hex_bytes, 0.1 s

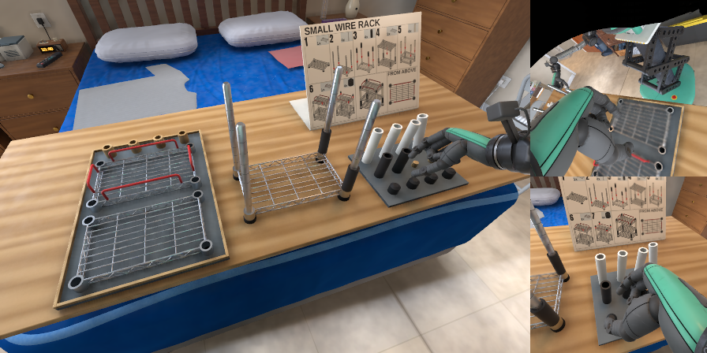R 324 379 388, -54 83 16, 26 -1 97, 26, tips 15 19 125, 15 75 125, 6 43 74, -10 40 66, -22 39 60. L -400 185 280, 1 100 0, -88 0 47, 28, tips 15 -17 125, 15 -77 125, 6 -44 74, -10 -40 66, -21 -39 59. Base. Head 6 39. Camera 682, -1 73 68, 100 1 0

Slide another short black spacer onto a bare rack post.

7538B37EA800800800BB7800800800800800800800800800800800800800800800800800800800800800B5D800800800800800800800800800800800800800800800800800800800800
